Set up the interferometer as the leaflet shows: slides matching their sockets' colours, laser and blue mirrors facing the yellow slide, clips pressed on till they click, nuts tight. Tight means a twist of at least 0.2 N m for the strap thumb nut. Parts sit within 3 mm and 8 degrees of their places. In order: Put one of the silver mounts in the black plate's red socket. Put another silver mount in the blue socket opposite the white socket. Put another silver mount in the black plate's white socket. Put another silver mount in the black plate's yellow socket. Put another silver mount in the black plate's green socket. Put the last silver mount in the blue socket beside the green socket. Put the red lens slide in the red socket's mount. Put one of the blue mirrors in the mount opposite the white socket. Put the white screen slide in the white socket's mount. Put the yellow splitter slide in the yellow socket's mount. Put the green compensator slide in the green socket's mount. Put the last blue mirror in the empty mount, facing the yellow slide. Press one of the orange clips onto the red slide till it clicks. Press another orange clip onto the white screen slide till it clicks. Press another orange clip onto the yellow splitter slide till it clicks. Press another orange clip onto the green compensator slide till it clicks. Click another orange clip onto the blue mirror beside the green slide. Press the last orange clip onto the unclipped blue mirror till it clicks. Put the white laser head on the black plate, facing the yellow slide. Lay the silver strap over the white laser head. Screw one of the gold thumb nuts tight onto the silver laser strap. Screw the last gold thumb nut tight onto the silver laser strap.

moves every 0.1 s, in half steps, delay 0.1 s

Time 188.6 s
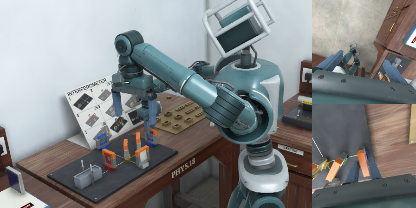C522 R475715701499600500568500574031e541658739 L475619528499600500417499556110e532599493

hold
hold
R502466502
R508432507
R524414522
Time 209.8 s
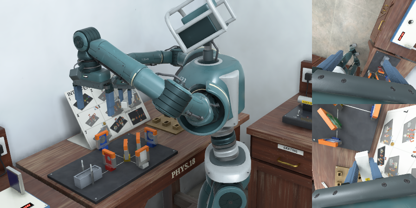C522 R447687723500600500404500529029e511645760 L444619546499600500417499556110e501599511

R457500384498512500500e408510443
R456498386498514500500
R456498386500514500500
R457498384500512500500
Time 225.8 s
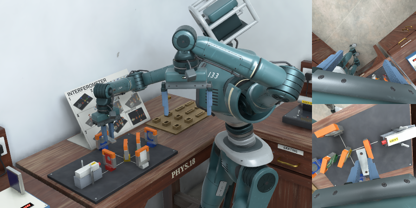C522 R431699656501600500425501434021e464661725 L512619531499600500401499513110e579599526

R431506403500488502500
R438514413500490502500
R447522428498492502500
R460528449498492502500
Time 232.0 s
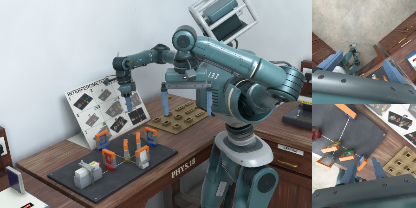C522 R455687709509600499499501600042e493642767 L512619532499600500401499513110e579599526

R546500584500562496500
R546498584500562496500
R544500586498560496500e605440518
R544500586498560496500e606450510
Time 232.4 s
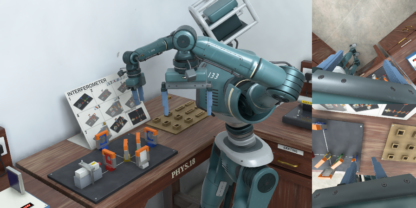C522 R465687727510599494545501590042e516628776 L512619532499600500401499513110e579599526

R544500586498562496500
R544500584500562498500
R542502583500560498500
R542510583498560498500
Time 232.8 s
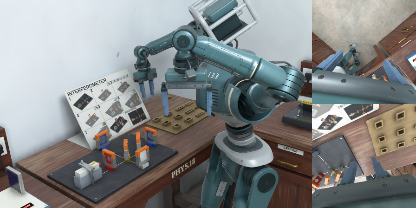C522 R475687746508599488580501560042e538617776 L512619531499600500401499513110e579599526

R540522583498562498500e565484485
R538536577498562498500e551494488
R536546575498560498500
R533554573498560498500
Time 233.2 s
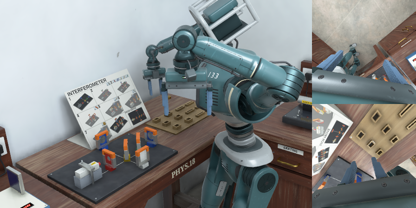C522 R484693763502598483599501517042e552613772 L512619532499600500401499513110e579599526

R527558570498562500500
R513560569498562500500e504518504
R495558572500560500500e487526511
R473554572500560500500e467530518
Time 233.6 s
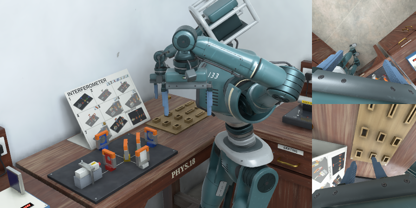C522 R489706778494598481596500471042e556614772 L512619531499600500401499513110e579599526

R453550569498560500500
R437546567498548502500
R425546569500534502500
R416546572502518500500
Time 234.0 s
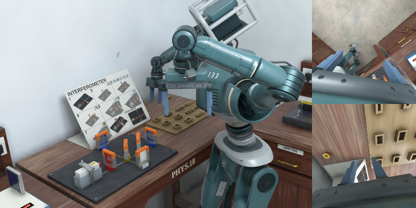C522 R478717794487598483577499436042e546622776 L512619531499600500401499513110e579599526

R416548572
R423544566
R434538557500498500500
R447528544
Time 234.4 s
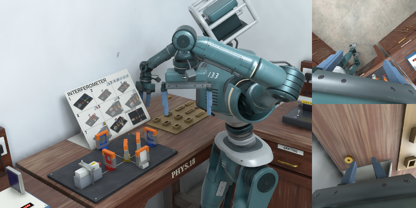C522 R461726809486598483573499432042e523633778 L512619532499600500401499513110e579599526

R459520533
R477510518
hold
R500500500502500500500
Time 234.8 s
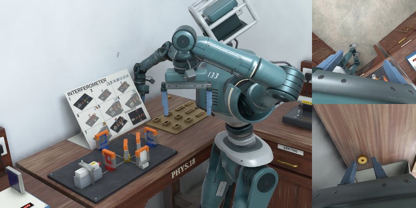C522 R454730815486598483574499432042e504641773 L512619531499600500401499513110e579599526

hold
hold
R494506502
R490514501502500502500
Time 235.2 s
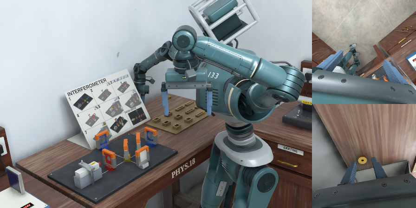C522 R454730815486598484574499432042e505640773 L512619531499600500401499513110e579599526

R492524499
R498526502
R500518500
hold
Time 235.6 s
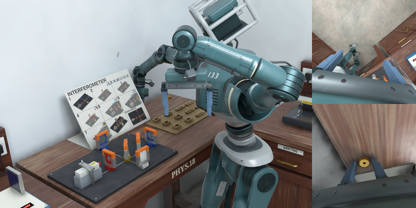C522 R453735815485598485574501432042e500644771 L512619531499600500401499513110e579599526

R502500500
hold
R500500500500500500460
R500500500500500500460
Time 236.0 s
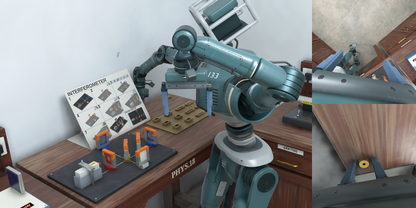C522 R453735815485598485574501432042e500644771 L512619531499600500401499513110e579599526

R500500500500500500461
hold
hold
hold
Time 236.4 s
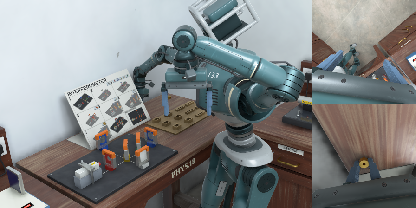C522 R453735815485598485574501432024e500644771 L512619531499600500401499513110e579599526

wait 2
R517490487
R530478474
R535470467
R552466454e600458528 Le500500500
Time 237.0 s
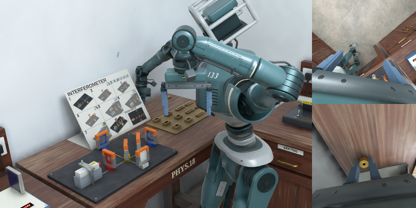C522 R457732812485598485573501432024e509639775 L512619532499600500401499513110e579599526

R566464443
R577458432500498500500
R586458424
R580462428498480500500e587450490
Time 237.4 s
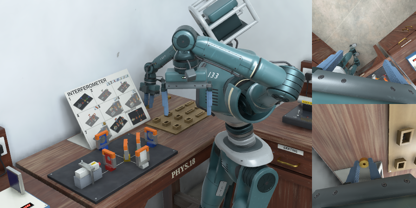C522 R472724798485598486574502432024e531628778 L512619532499600500401499513110e579599526

R567470439498456500500
R552474446498442498500
R544474445498436498500
R530470442498434498500e527486492
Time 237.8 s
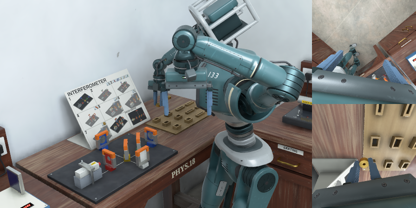C522 R485717785490598482592502460024e547619776 L512619532499600500401499513110e579599526

R518468441498436498500e519488493
R502466442500436500500e502492496
R490466441500436500500e490494499
R480466442500436498500e480500504
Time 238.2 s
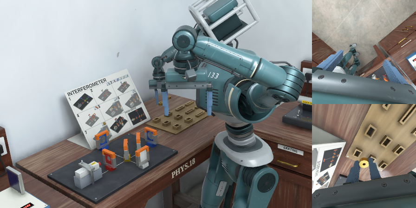C522 R487710772500598480600502508024e550616774 L512619531499600500401499513110e579599526

R476468446500434498500e471508508
R472472446498436500500
R472474444498436500500
R470478444500436500500
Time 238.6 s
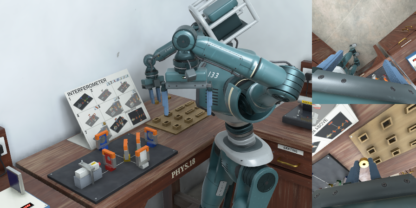C522 R482703760510598483584501554024e545617775 L512619532499600500401499513110e579599526

R470484444500436500500
R468490441500436500500
R468494441500436500500e441532506
R468496441500436500500
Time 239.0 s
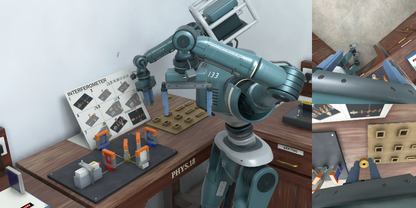C522 R475700748517598490548501588024e534620777 L512619531499600500401499513110e579599526

R466498441500436500500
R466500441500436500500
R466500441500436500500
R466500441500436500500
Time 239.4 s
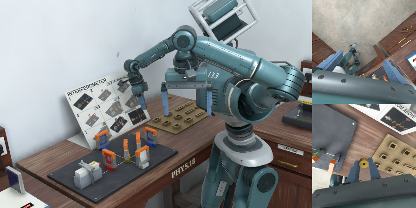C522 R467699736519598500501500600024e519627777 L512619532499600500401499513110e579599526

R466500441500436500500
R466502441500436500500
R466502441500436500500
R464500441500436502500
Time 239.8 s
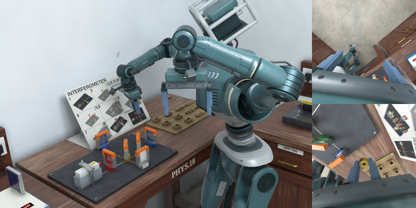C522 R460699723517598509454500589024e503636773 L512619532499600500401499513110e579599526

R464498441500436502500
R464498441500436500500e439528457
R464500441500436500500e441522453
R462500441500436500500e445516454
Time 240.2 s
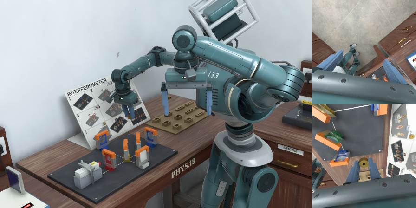C522 R451699710511598516417500556024e489644765 L512619532499600500401499513110e579599526

R464500439500436500500e449516452
R462500439500436500500
R464502439500436500500
R464500439500436502500
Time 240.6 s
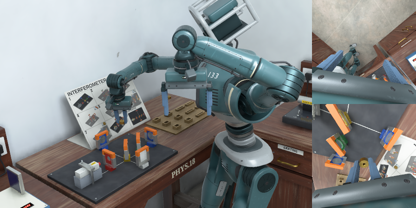C522 R443699697502598520401500511024e478648754 L512619531499600500401499513110e579599526

R463500437500436502500
R463500437500434500500
R465500437500434500500
R465498437500436500500
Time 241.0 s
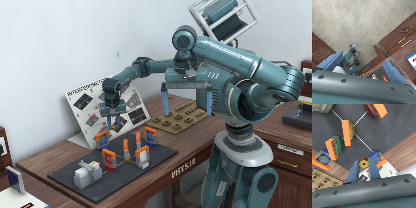C522 R435699684492598519407500463024e470650744 L512619531499600500401499513110e579599526

R465500437500436500500
R463500437498436502500
R465500437500434500500
R465500435500434500500
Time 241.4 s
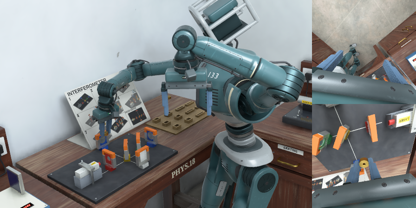C522 R426699670484598513435499424024e464650734 L512619531499600500401499513110e579599526

R465498433500436502500
R467498435500436502500
R467500435500434500500
R467502435500434500500
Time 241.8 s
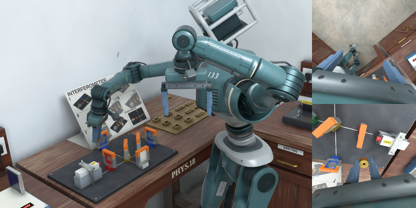C522 R419699656480598504479500402024e460650724 L512619531499600500401499513110e579599526

R467504435500436500500
R469508437500436500500
R468516439500434502500
R474524448500440502500
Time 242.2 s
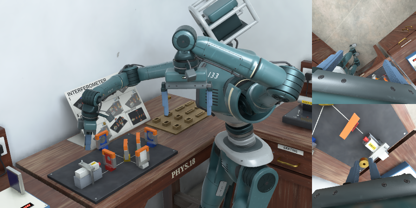C522 R411700642481598495528500404024e457649713 L512619531499600500401499513110e579599526

R479528458500450500500
R488520473500466500500
hold
hold
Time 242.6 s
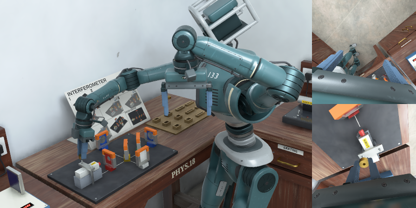C522 R407705634483598489557500418024e457651704 L512619531499600500401499513110e579599526

hold
R500500500
R498502500
R498506502
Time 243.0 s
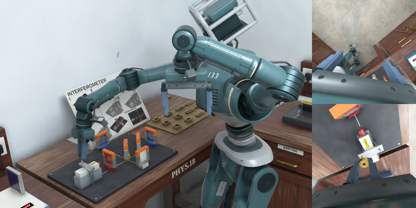C522 R407705634483598489556500417024e457651704 L512619531499600500401499513110e579599526

R498508504
R496510504500500498500
R498508502
R500506500
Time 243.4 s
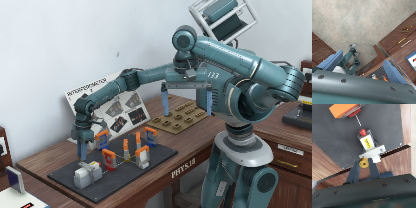C522 R406707635484598489556500417024e457651704 L512619532499600500401499513110e579599526

R500508500
R500510500
R500510500
R500510500
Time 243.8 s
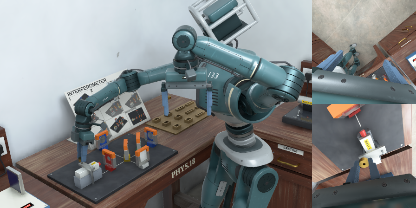C522 R406709635484598489557500417024e457652704 L512619532499600500401499513110e579599526

R500510500
R500510500
R500506500
hold
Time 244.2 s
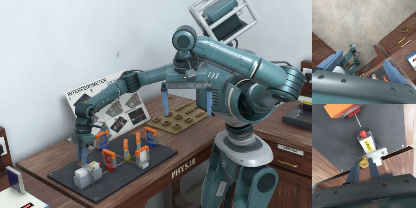C522 R406711635484598489556500417024e457653704 L512619531499600500401499513110e579599526

hold
R500502500500500500510
hold
hold
hold
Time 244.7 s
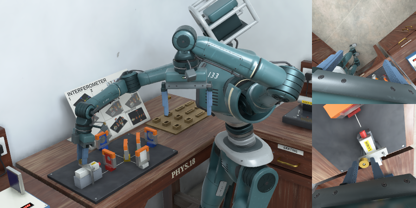C522 R406711635484598489556500417034e457653704 L512619531499600500401499513110e579599526

R500500500505500492500
R500502500518500477500
R500502498522500472500
R502500498513500481500
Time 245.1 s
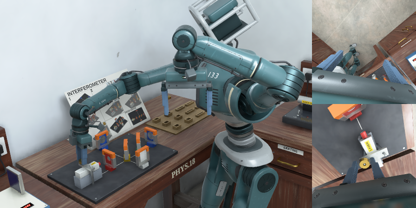C522 R406711635495600496557500417034e457652697 L512619532499600500401499513110e579599526

hold
hold
hold
R500500498500500502466
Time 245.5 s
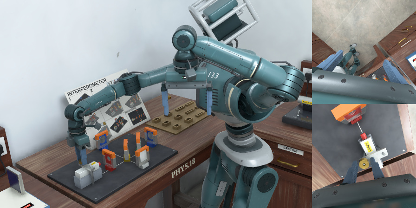C522 R407711635500600500556500417034e458651690 L512619532499600500401499513110e579599526

hold
R500500502
hold
hold
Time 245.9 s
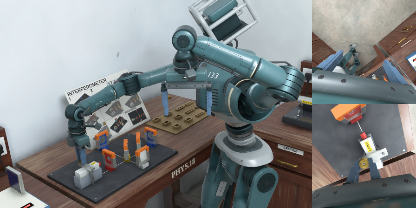C522 R407711635499600500556500417024e458651691 L512619531499600500401499513110e579599526

R500502500
R500504500
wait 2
R500504500500548498500
R500504500500598500500
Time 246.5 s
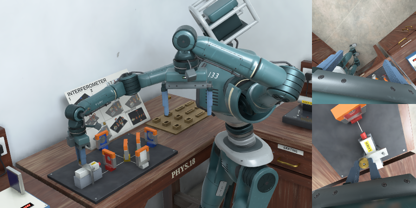C522 R407711635500600500556500417024e458651690 L512619532499600500401499513110e579599526

R500504500500618500500
R500502500498620500500
R500502500498620500500
R500502500500620500500
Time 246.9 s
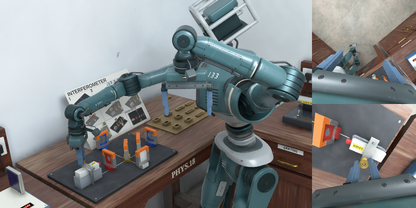C522 R407711635500600500480500402024e458652690 L512619531499600500401499513110e579599526

R500502500500618500500
R500502500498618500500
R500502500500618500500
R500500500500618500500
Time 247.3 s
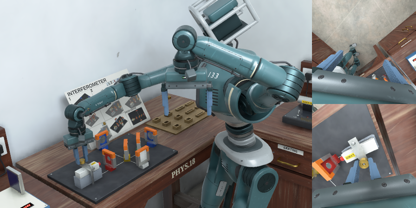C522 R407711635500600500411500454024e458653690 L512619531499600500401499513110e579599526

R500500500500618500500
R500500500500618500500
R500500500500620500500
R500500500500620500500e504512498
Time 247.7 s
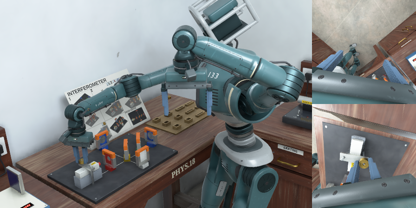C522 R407711635500600500408500539024e458653690 L512619531499600500401499513110e579599526

R500500500500618500500
R500500500500618500500
R500498500500618500500
R500498500500618500500
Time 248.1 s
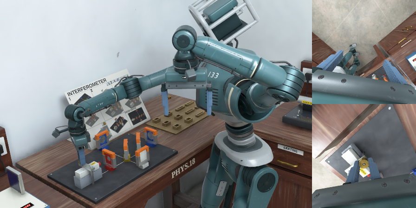C522 R407711635500600500473500596024e459655690 L512619531499600500401499513110e579599526

R500498500500618500500
R500498500500618500500
R500498500500618500500
R500498500500620500500
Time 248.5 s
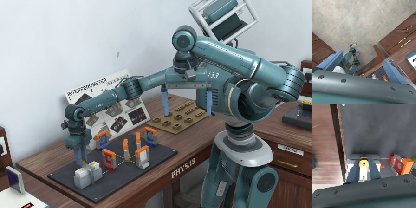C522 R407711635500600500557500582024e459657690 L512619531499600500401499513110e579599526

R500496500500620500500
R500496500500618500500
R500496500500618500500
R500496500500610500500
